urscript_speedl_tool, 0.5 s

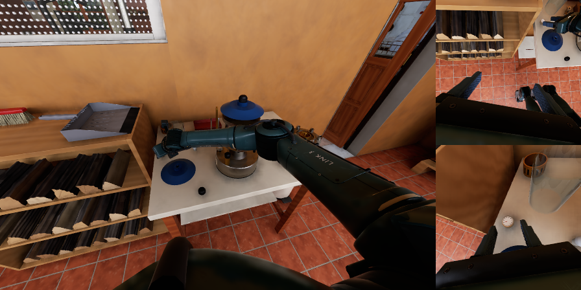R -241 440 484, -49 70 52, 73 1 68, 50. L -437 199 110, 1 91 42, 100 0 -3, 110. Base. Camera 490, 0 64 77, 100 0 0

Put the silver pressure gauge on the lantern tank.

speedl(in_tool([-0.005, -0.003, 0.042, 0.01, 0.00, -0.01]), a=5) # right
rq_move(140) # right
speedl(in_tool([0.000, 0.000, 0.000, 0.00, 0.00, 0.00]), a=5) # left
rq_move(0) # left
set_base([0.000, 0.000, 0.000])
